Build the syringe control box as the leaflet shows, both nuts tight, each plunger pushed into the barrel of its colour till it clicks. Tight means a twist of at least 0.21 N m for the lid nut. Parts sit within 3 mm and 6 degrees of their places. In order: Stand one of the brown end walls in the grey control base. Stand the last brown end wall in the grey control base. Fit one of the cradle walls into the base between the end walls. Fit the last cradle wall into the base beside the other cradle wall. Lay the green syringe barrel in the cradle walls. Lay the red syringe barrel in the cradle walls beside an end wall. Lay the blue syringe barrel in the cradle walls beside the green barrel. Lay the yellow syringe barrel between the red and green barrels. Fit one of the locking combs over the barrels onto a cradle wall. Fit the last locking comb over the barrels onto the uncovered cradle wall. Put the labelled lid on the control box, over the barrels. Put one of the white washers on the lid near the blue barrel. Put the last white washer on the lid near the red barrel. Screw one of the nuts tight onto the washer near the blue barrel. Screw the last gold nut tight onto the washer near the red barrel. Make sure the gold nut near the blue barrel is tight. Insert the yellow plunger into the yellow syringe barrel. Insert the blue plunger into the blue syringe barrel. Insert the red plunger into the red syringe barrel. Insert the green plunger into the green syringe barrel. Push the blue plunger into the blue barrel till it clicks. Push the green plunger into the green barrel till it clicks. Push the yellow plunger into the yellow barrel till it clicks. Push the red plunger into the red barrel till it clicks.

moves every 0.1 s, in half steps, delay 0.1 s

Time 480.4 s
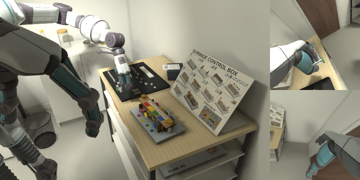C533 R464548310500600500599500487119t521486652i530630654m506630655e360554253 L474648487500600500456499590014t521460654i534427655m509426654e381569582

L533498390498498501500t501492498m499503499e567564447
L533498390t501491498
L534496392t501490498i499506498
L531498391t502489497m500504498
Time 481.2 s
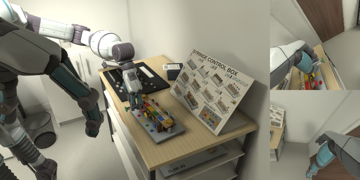C533 R464548310500600500599500487119t521486652i530630654m506630655e360553253 L489647442499600500454499589013t521460653i534427655m509426654e410595554

L506560473
L502558493
L499544503
L499528503t501492498i500505498m500503499
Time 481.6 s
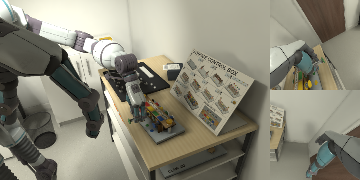C533 R464548310500600500599500487119t521486652i530630654m506630655e360553253 L491658434499600500454499589013t521460653i534427655m509426654e412602547

L500516500
L500510500
hold
hold
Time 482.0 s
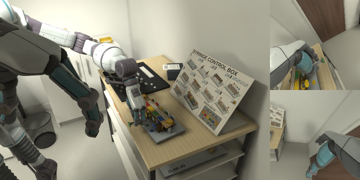C533 R464548310500600501599500487119t521486652i530630654m506630655e360553253 L491662434500600500453500589014t521460654i534427655m509426655e411603546

hold
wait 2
L507510502
L512520504503498501500
L517524507
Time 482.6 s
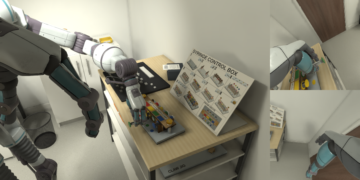C533 R464548310500600501599500487119t521486652i530630654m506630655e360553253 L491663434500600500453500589014t521460654i534427655m509426655e411603546

L520520508502498499500
L520514510502498499500
L518506509
L515500508
